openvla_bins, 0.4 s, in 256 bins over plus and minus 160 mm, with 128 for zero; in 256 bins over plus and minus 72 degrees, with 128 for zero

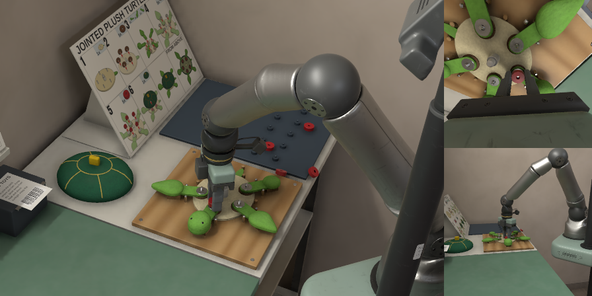R -16 114 1609, -6 79 61, 26 60 -76, 25. Base. Camera 1104, 6 -79 -61

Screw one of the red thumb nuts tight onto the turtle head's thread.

128 128 128 127 138 136 94 128 128 128
